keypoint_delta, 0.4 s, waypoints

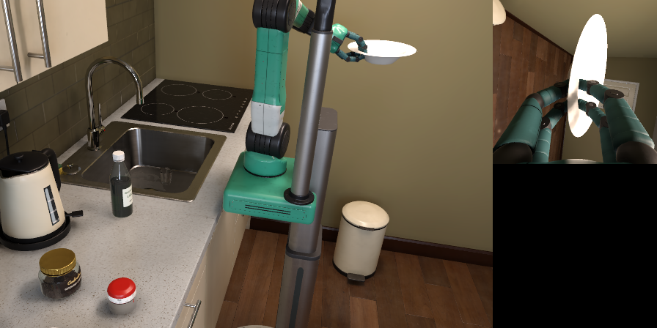R 418 361 1560, 89 42 17, 41 -91 8, 0, tips 19 -6 146, 18 7 146, -18 7 147, -18 -7 147. Camera 953, 3 47 88, 100 -7 0

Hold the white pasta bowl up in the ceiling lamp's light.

R499500500501497501500497501t500520489i501460467m501460469r501537476
